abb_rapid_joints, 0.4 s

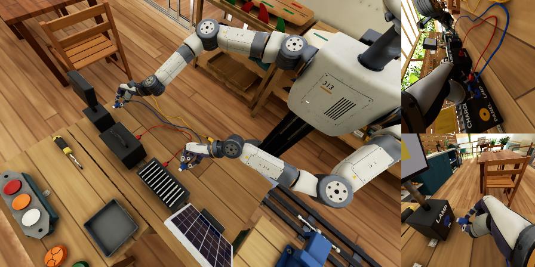R joints 66 73 -91 70 23 -45 150, 600 -710 65, 69 -11 -71, -10 -99 6, 6, tips 16 30 124, 16 58 126, 7 45 62, -10 43 56, -22 42 51. L joints 69 -8 -86 69 31 -43 -12, 598 -258 90, 71 -1 -70, 1 100 0, 6, tips 15 -31 124, 16 -58 126, 7 -45 63, -10 -42 56, -22 -42 51. Torso joints 717. Base. Camera 775 -95 791, -41 -27 -87, -68 73 9
T_ROB_R: MoveAbsJ [66.5,73.5,-91.5,70.1,23.2,-44.7,149.7], vmax, fine, tool0;
T_ROB_R: g_MoveTo 6.5;
T_ROB_R: Set_thumb [16.2,30.1,124.3];
T_ROB_R: Set_index [15.7,58.3,125.7];
T_ROB_R: Set_middle [6.9,44.9,62.4];
T_ROB_R: Set_ring [-10.5,43.3,55.7];
T_ROB_R: Set_little [-22.0,41.5,50.5];
T_ROB_L: MoveAbsJ [69.4,-8.4,-86.5,69.4,31.1,-43.2,-12.3], vmax, fine, tool0;
T_ROB_L: g_MoveTo 5.6;
T_ROB_L: Set_thumb [15.0,-31.2,124.3];
T_ROB_L: Set_index [15.7,-58.4,125.7];
T_ROB_L: Set_middle [6.9,-45.2,63.2];
T_ROB_L: Set_ring [-10.1,-42.4,55.9];
T_ROB_L: Set_little [-22.0,-42.0,50.6];
Set_torso [717.3];
Set_base [0.0,0.0,0.0];

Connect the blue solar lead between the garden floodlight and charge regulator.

T_ROB_R: MoveAbsJ [66.3,72.6,-91.3,66.5,24.3,-37.0,144.9], vmax, fine, tool0;
T_ROB_R: g_MoveTo 0.0;
T_ROB_R: Set_thumb [17.3,38.3,121.6];
T_ROB_R: Set_index [16.6,50.7,122.8];
T_ROB_R: Set_middle [6.9,45.0,62.3];
T_ROB_R: Set_ring [-10.7,43.6,55.5];
T_ROB_R: Set_little [-21.6,41.5,50.5];
T_ROB_L: MoveAbsJ [69.7,-9.6,-86.1,65.7,32.1,-41.9,-13.5], vmax, fine, tool0;
T_ROB_L: g_MoveTo 0.0;
T_ROB_L: Set_thumb [17.0,-50.1,118.1];
T_ROB_L: Set_index [18.8,-40.0,118.2];
T_ROB_L: Set_ring [-10.6,-41.9,56.4];
T_ROB_L: Set_little [-21.6,-42.0,50.5];
